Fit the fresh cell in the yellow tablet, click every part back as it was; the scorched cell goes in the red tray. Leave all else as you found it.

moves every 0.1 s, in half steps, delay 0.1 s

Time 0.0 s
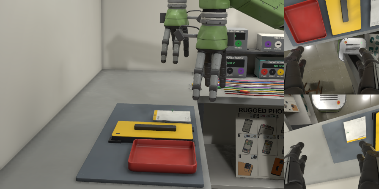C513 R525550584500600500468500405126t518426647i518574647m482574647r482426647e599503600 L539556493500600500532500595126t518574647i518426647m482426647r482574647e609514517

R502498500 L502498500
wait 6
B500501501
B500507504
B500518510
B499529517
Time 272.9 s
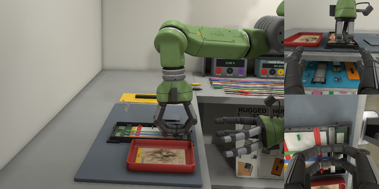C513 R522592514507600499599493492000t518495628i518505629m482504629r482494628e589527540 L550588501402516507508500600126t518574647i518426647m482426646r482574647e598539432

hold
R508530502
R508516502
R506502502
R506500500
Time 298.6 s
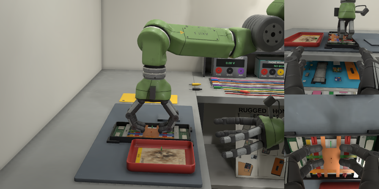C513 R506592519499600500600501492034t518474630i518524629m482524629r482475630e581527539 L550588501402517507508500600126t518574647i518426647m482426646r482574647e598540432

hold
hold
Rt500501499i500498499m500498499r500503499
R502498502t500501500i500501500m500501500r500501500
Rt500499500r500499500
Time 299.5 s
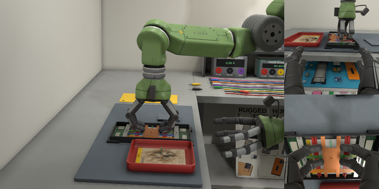C513 R506592519499600500600501492037t518472630i518526630m482526630r482474630e581527539 L550588501402517507508500600126t518574647i518426647m482426646r482574647e598539432

R500484502
Rr500497499
R502496500500500500500r500499500
Rm500501500
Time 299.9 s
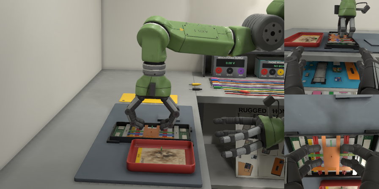C513 R506590520499600501600501492042t518470630i518528630m482528630r482470630e581526539 L550588501402517507508500600126t518574647i518426647m482426646r482574647e598539432

Ri500501501m500501501
R502496502t500504500i500498501m500498501r500502500
R502486516500498500500t500506501i500496501m500496501r500505501
R501476536500492500500t500505500i500495500m500495500r500505500
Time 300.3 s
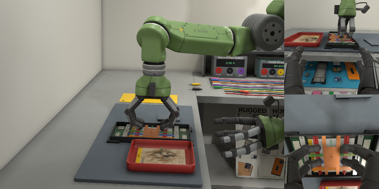C513 R506590520499600501600501492041t518471630i518529630m482529630r482470630e581526539 L550588501402517507508500600126t518574647i518426647m482426646r482574647e598539432

R501478562500478500500t500503500i500496500m500496500r500505500
R498488584500464500500t500499499i500498499m500498499r500502499
R498496596500456498500t500501499i500495498m500495498r500505498
R498500600500454498500t500499500i500499500m500500501r500500501
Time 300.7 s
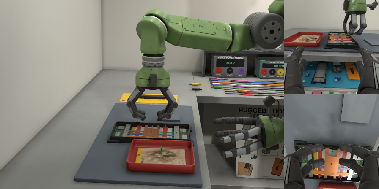C513 R505586531499600500600501507032t518476630i518524630m482524630r482476630e582525543 L550588501402516508508500600126t518574647i518426647m482426646r482574647e598539432

R496498600502454500500t500501500i500497500m500497500r500503500
R498500598502454500500t500501501i500501501m500501501r500499501
R498498598502454500500
R498498598502454500500
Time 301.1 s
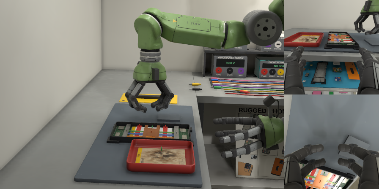C513 R504586552500600500592500539029t518476630i518521630m482522630r482478630e582524548 L550588501402517507508500600126t518574647i518426647m482426646r482574647e598539432

R496498598500454500500
R496498598500454500500i500501500
R498498598502454502500e479478534 Le500502500
R498498598502454502500e477478536
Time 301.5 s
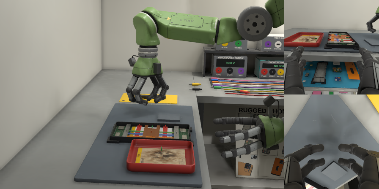C513 R503586573500600499574501567029t518477631i518522630m482522631r482477631e578521555 L550588501402517507508500600126t518574647i518426647m482426646r482574647e598539432

R498498598502454500500
R498498598502454500500
R498498598502454500500
R498498598502454500500
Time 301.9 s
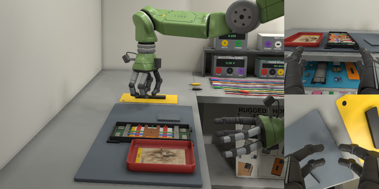C513 R502586594500600499548501588030t518477631i518523630m482523631r482477631e572516563 L550588501402517507508500600126t518574647i518426647m482426646r482574647e598540431

R496498594502454500500
R498500588500458500500
R498506576500470500500
R499514560502480502500
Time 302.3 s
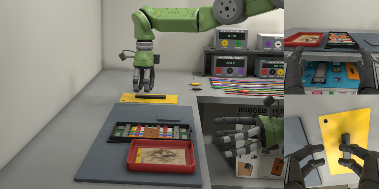C513 R501587614500600499517501599030t518477631i518523630m482523631r482477631e565511574 L550588502402517507508500600126t518574647i518426647m482426646r482574647e598540431

R499520534
R502522510
R502514498502500500500
hold
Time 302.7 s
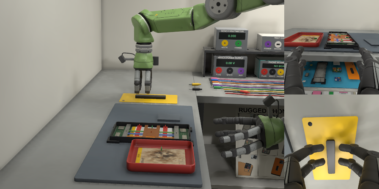C513 R500591623500600499508501600030t518477631i518523630m482523631r482477631e562509580 L550588502402517507508500600126t518574647i518426647m482426646r482574647e598540431

hold
hold
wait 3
R502498496
hold
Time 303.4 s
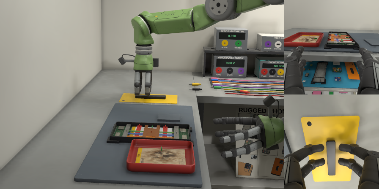C513 R500592623500600500508500600030t518477631i518523630m482523631r482477631e562509580 L550588502402517507508500600126t518574647i518426647m482426646r482574647e598540431

hold
hold
R502506498
R502514496
R502518496
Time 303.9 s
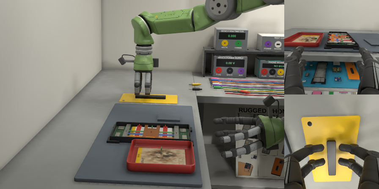C513 R500592622500600500508500600030t518477631i518523630m482523631r482477631e562509580 L550588502402517507508500600126t518574647i518426647m482426646r482574647e598540431

R500514498
R500508498
hold
hold
